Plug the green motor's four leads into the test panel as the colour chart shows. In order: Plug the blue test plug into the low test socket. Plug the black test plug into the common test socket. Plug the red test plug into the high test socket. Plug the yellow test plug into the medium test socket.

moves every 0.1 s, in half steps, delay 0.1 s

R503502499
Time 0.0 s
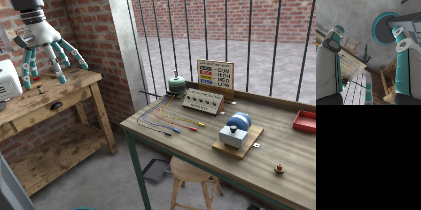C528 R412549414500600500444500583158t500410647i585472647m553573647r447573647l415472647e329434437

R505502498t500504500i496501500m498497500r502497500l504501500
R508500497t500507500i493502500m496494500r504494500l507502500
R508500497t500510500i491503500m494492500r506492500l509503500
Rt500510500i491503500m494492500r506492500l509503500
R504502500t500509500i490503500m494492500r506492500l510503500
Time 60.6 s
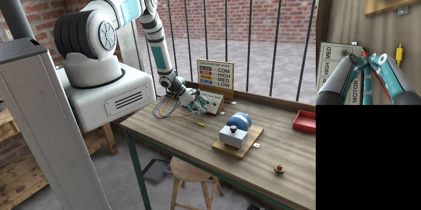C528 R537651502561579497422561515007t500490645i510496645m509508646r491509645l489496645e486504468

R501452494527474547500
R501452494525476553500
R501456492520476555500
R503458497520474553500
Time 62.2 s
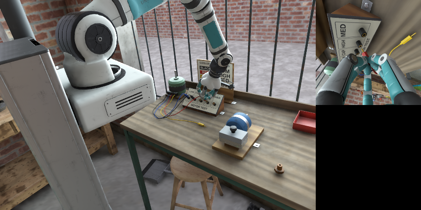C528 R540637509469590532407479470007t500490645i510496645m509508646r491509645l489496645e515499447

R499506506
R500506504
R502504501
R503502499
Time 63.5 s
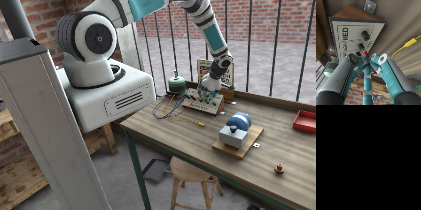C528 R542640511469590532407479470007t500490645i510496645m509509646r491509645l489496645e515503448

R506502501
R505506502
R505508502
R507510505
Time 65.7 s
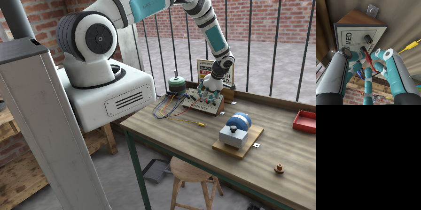C528 R543640512470590532407479470042t500470646i527491646m517523646r483523646l473491646e516503447

R495466478503506499500m501501500
R492468474505512498500
R485474469507528494500
R481482463507542490500
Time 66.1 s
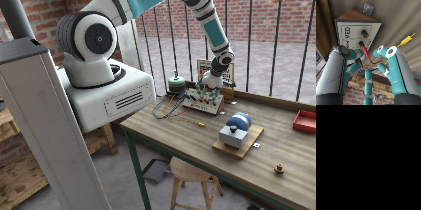C528 R542634508474589537405481477047t500468646i530490647m519526646r481526647l470491647e514493444

R477490459496548481500
R472498459484548473500
R470504465474544469500
R473510466470540469500
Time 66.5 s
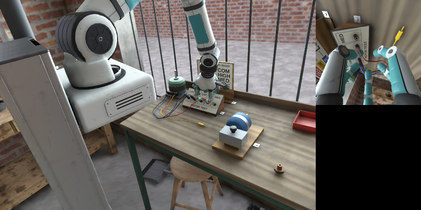C528 R538632499502593536401498512047t500468646i530490647m519526646r481526647l470491647e505481446

R480510476476530474500
R487508485487518481500
R490508487492512483500
R490508487494512484500
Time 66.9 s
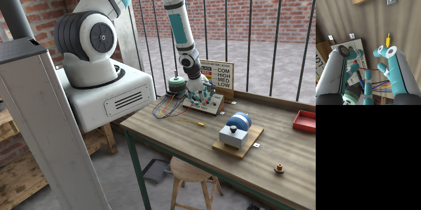C528 R535634495524595519406518530047t500468646i530490647m519526646r481526647l470491647e497480452

R490506489494512484500
R490510487489516480500
R488518484483524470500
R487524481475530467500
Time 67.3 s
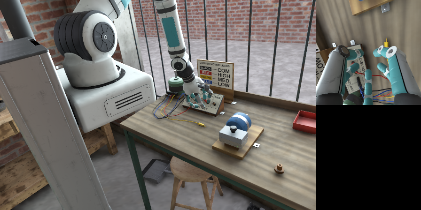C528 R534637492540591509414534539047t500468646i530490647m519526646r481526647l470491647e491485458

R486524483471534472500
R488526484469536477500
R489528486469540486500
R491532490474544495500
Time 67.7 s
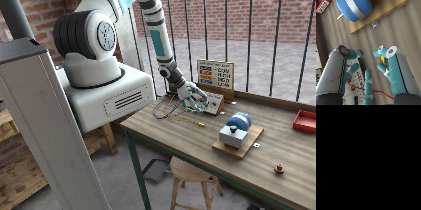C528 R532642488555580477435559548047t500468646i530490647m519526646r481526647l470491647e483499468

R495532491479542502500
R498530495487534505500
R499528497494518504500
R499526497
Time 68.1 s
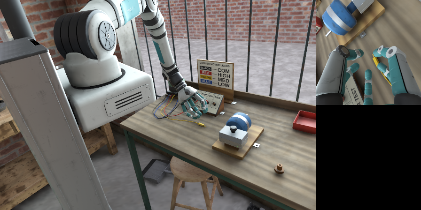C528 R530649486544576452449565556047t500468646i530490647m519526646r481526647l470491647e485514470

R497514497
R499502497503500499500
hold
hold
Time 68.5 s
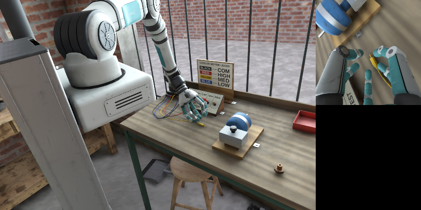C528 R530652486544576452450565556047t500468646i530490647m519526646r481526647l470491647e485515470

R499510497
R499524497t500501500i498501500m499499500r501498500l502500500
R496528498t500505500i495502500m497496500r503495500l505501500
R495524502500500500500t500508500i491503500m495493500r505493500l508502500
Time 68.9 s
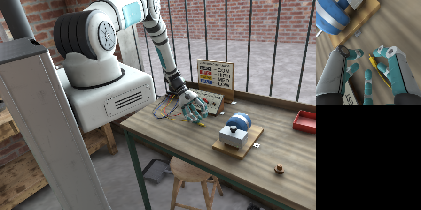C528 R530656486544576452450565556046t500469646i530490647m518525646r482525647l470491647e485519471

R494518504t500511500i489503500m494492500r507491500l510503500
R495514502t500511500i489504500m493491500r507490500l511504500
R495512502500500500500t500511500i488504499m493490500r507490499l512504500
R497510503t500505500i494502499m495494500r504495499l506502500
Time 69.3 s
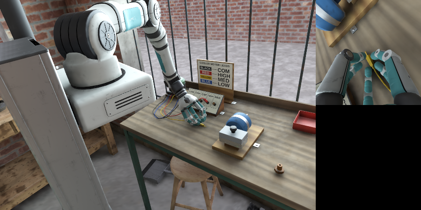C528 R529660487544575451450566556023t500481647i519494647m512516647r488515647l481494647e484524471

R497506501t500505500i494502499m500502500r501501499l506502499
R498502499t500502499i496501498m496499498r504497498l504501498
Rt500506497i492503496m494495496r507494496l508503495
R496498498m493495497l508502496
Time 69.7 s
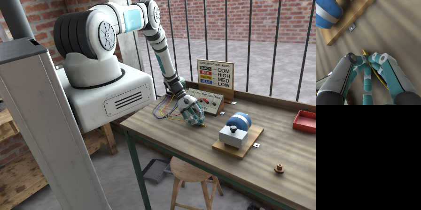C528 R528661488544575451450566556012t500487646i512496646m510510645r491510646l488496646e483525471

R496496498
R498492499i495502497m494496497r506495497
R501486498r505495497l505502497
R499478497i495501497r506495496
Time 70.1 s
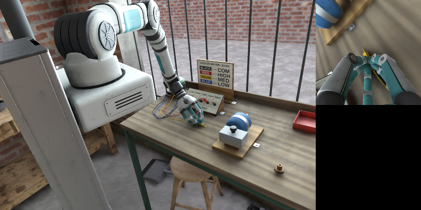C528 R528661488544575451450566556008t500489645i510497645m509509645r492508646l490496645e483524471

R499466497t500504498i494502497m494495496r506494496l507503496
R499460497
R501472498
Rm493495496
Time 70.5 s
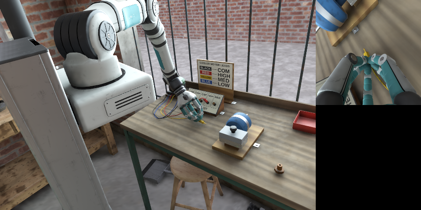C528 R528654488544576452450565556008t500489645i509497645m509509646r492508646l490496645e483517471

R500498496r506494495
hold
hold
hold
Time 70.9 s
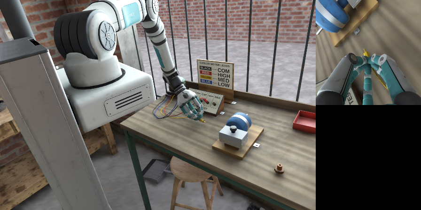C528 R528654488544575451450566556008t500489645i509497645m509509646r492508646l490496645e483517471

R501480498507480499500
R502462496515458500500
R503454497525450509500
R508456497530452516500
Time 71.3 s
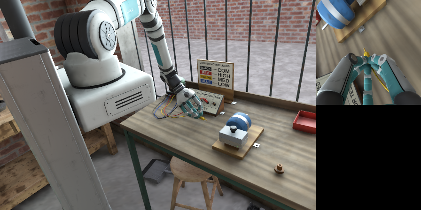C528 R529649488552579467438561550008t500489645i509497645m509509646r492508646l490496645e483503469

R515456500534456526500
R519456502536460538500
R521460503534464541500
R524466504531466542500
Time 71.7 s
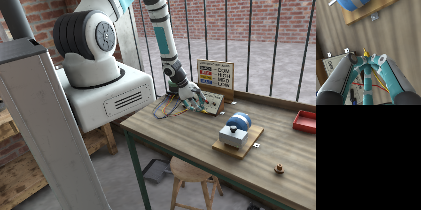C528 R532640490536593504413532538008t500489645i509497645m509509646r492508646l490496645e494484456

R525472507530468540500
R531476509535468535500
R536480514537466530500
R540484518538464528500i495501498m494496497r505495497l505502497
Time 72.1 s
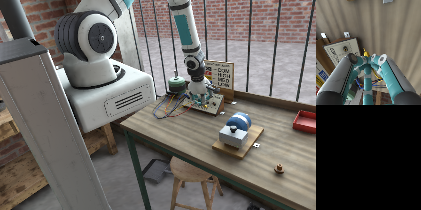C528 R536634493504595532402498518007t500489645i509497645m509509646r492508645l490496645e508481443

R541490520532460527500t500503499r505496497
R543496521522456525500
R539502522513454519500i495501497r505495496
R531512518505458513500t500504498i495501497m494496497r505494496l506503497
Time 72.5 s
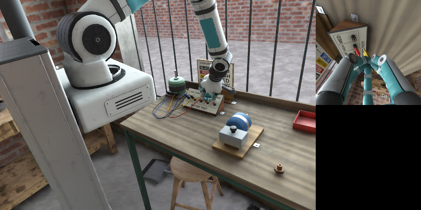C528 R544633498474585546404478485007t500489646i509498645m509508646r493508646l490496645e520494438

R521518516501470507500t500505497i494501496m494495496r506493495l507503496
R516520514499486502500
R511516509t500499501i502499502m499502501r500502501l499500501
R507508505t500501500i500501500m497499499r503499499l501501499
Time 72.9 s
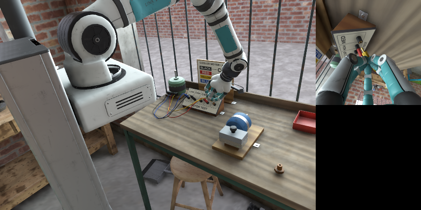C528 R548637502461583540409474467007t500489646i509497645m508509646r493508646l490496645e522504440

Rt500502499i498501499m496497498r503497498l502501499
Rt500501500i501500500m498499500r501500500l499500500
hold
Rm499499500l500500501
